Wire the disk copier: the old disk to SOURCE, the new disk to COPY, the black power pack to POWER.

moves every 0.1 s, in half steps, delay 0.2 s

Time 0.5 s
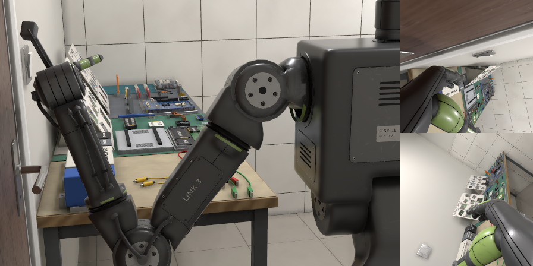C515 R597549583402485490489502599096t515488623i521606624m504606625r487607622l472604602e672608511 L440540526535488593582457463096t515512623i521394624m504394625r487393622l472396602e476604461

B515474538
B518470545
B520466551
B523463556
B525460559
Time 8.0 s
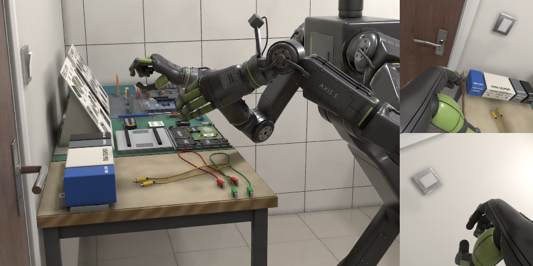C515 R453564634408540500461411476010t517529606i517565608m506543574r490540566l478539559e545611692 L501563559469561573592498540096t515512623i521394624m504394625r487393622l472396602e601575509

R511588449439510444500e479484474 L495546540473520493500
R513592454443518445500e480484472 L498538531479518495500
R518596460449526445500e481484468 L500532525482514496500
R524594468455534447500e497494453 L500522519486510497500
R527590475462540451500e508498446 L502514513492506499500
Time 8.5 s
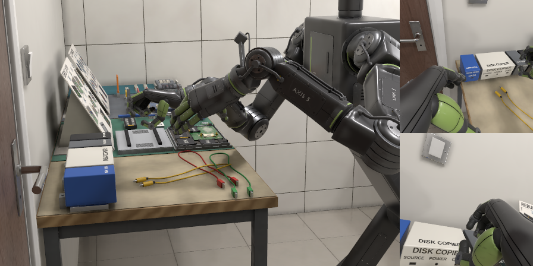C515 R456591619437573473422443527010t517529606i517565608m506543574r490540566l478539559e540607686 L500576569487578561598500522096t515512623i521394624m504394625r487393622l472396602e589576511

R533586484466546457500e503494453 L502506507
R536578493473550461500e494486462 L503500505
R534562501480548470500e489484469
R527546507488542479500e487484477
R522532510492532485500e486486485
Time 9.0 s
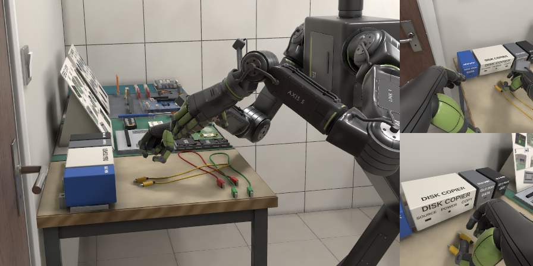C515 R465615614456584468429490570010t517529606i517565608m506543574r490540566l478539559e540605674 L500580571489582557598500518096t515512623i521394624m504394625r487393622l472396602e587577512

R516518508497522491500e489488490
Re492492493
R503500503
R501498503500500500500 L503498503498500499500
R501498503
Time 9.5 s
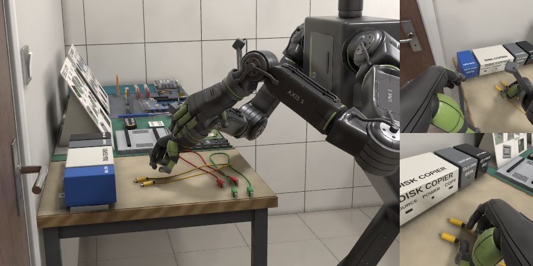C515 R469621615458587473446499584010t517529606i517565608m506543574r490540566l478539559e538602671 L500580571489582557598500518096t515512623i521394624m504394625r487393622l472396602e587577512

L501498503
hold
hold
R501496503 L503496503
R501496504
L503496505
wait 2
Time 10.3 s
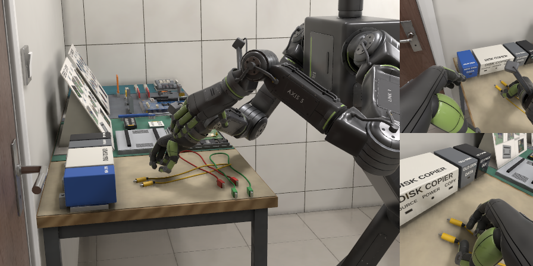C515 R469621615458587473446499584010t517529606i517565608m506543574r490540566l478539559e538602671 L500580571490582556598500518096t515512623i521394624m504394625r487393622l472396602e587577512

R502498501
R498504489498502499500e491488490
R491512478498504499500e480476483
R485520476500504500500e479474480
R484526478500504500500e481476481
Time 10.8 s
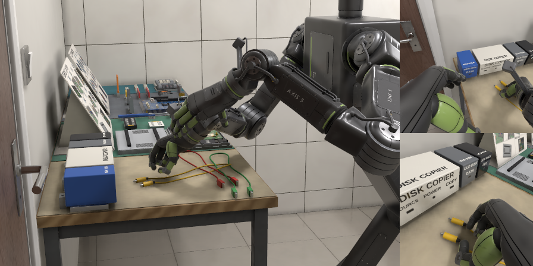C515 R468622614458587473447500585010t517529606i517565608m506543574r490540566l478539559e537601671 L500579571490582556598500518096t515512623i521394624m504394625r487393622l472396602e586577512

R488528485e487484487
R492524493e492488493
R494516498e492490497
R496510501e492492497
R499506502e496496499
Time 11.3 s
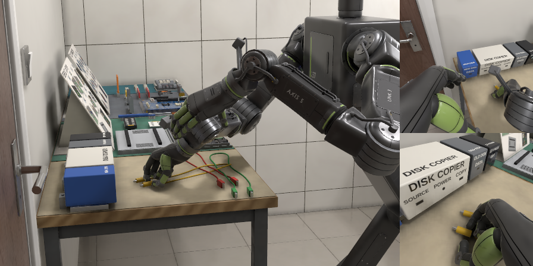C515 R464629609457587475449500586010t517529606i517565608m506543574r490540566l478539559e533596667 L500580571490582556598500518096t515512623i521394624m504394625r487393622l472396602e586577512

hold
hold
Ri500501500
Rt500505500i501495500
hold
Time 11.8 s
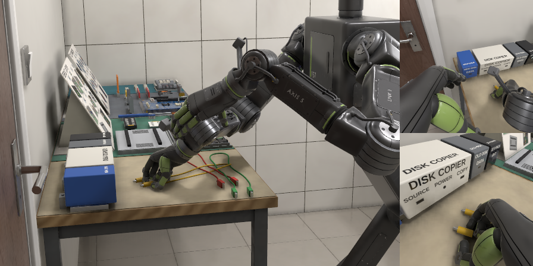C515 R464630609457587475449500586010t517529606i518565608m506543574r490540566l478539559e532595667 L500580571490582556598500518096t515512623i521394624m504394625r487393622l472396602e586577512

R501498503
Ri500495500
Ri500495500
Rt500502500i501495500
Rt500501498i500497498
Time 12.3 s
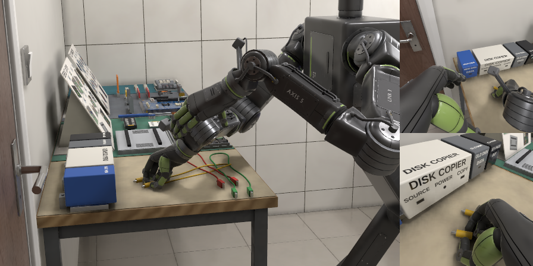C515 R464630609457587474449500586003t518533606i518559608m506543574r490540566l478539559e532595667 L500580571490582556598500518096t515512623i521394624m504394625r487393622l472396602e586577512

R504498501t501508495i502492494m500500498r500501498l501500498
Rt501514492i502488491m500500497r500500497
Rt501509496i501492496m500500497r500500497l501500497
Rt501505498i499495498m500500497r500500497
R501498503t501505497m500500497r500500497l501500498
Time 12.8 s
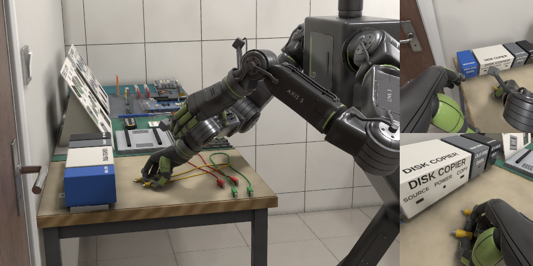C515 R464630609457587474449500586000t518534606i522556607m506543572r490540564l479539558e532595667 L500580571490582556598500518096t515512623i521394624m504394625r487393622l472396602e586577512

Rm500500497r500500497l500500498
Rt501507497i501493497m500500497r500500497l500500498
hold
R501494503m500500497r500501497l500501498
R501480503e489488502
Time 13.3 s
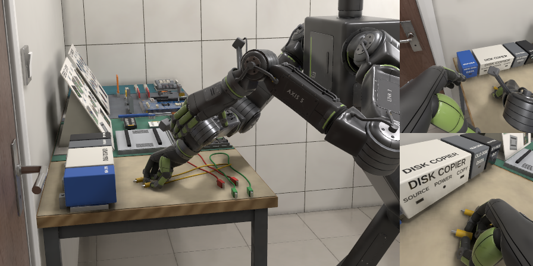C515 R464630609457587474449500586000t518534606i519556607m506543567r490540559l479539554e532595667 L500580571490582556598500518096t515512623i521394624m504394625r487393622l472396602e586577512

R499462504498500499500e476476509
R497446514496502499500m500501498r500501499l500501499e464466519
R494436530491506497500e464470530
R487446559482512492500t500508496i501492496m500501499r500501499l500501499e477488549
R479462588473518487500t501510495i502490495r499501499e490504568
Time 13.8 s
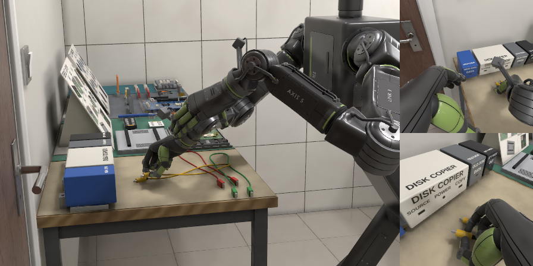C515 R463622610457586473450502586001t518534606i519556608m506544564r490541557l478541552e527591670 L500580571490582556598500518096t515512623i521394624m504394625r487393622l472396602e586577512

R475480606470522483500t501508496i502492496m500501499e498512580
R474490607469522485500i501493496r500501499e505514578
R475496606467522485500i500493496r500501500e511516573
R475498606467524485500e514512570
R477504606467524485500e516510566
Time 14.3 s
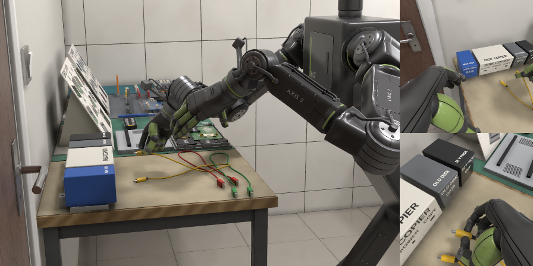C515 R458614634462582458467530590001t518534606i519556608m506545562r490543556l478542551e525592688 L500580571490582556598500518096t515512623i521394624m504394625r487393622l472396602e586577512

R477510606469522485500
R477516600471520486500
R477520587475518487500
R470522557482514490500
R461518527489508494500
